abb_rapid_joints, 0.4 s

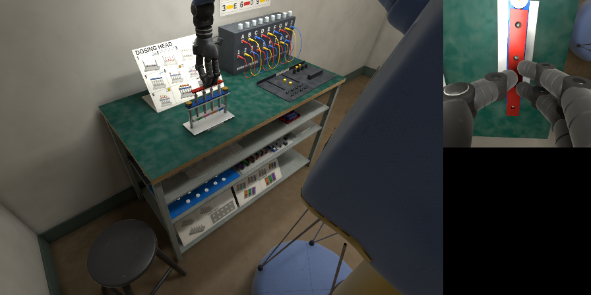R joints 115 19 -113 105 -70 19 0, 721 4 1013, 0 0 -100, -100 8 0, 0, tips 0 -11 177, 15 10 178, -15 10 178. Torso joints 670. Base. Camera 25 554 1474, 54 -49 -68, -67 -74 -1
MoveAbsJ [115.1,18.7,-112.7,105.1,-70.3,19.3,-0.4], vmax, fine, tool0;
g_MoveTo 0.0;
Set_thumb [0.0,-10.9,176.7];
Set_index [15.2,9.6,178.1];
Set_middle [-15.2,9.6,178.4];
Set_torso [669.5];
Set_base [0.0,0.0,0.0];

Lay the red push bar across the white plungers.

MoveAbsJ [114.7,18.7,-112.8,105.1,-70.1,19.0,-0.4], vmax, fine, tool0;
g_MoveTo 0.5;
Set_thumb [0.0,-0.5,172.0];
Set_index [15.2,3.2,175.2];
Set_middle [-15.2,2.1,175.4];
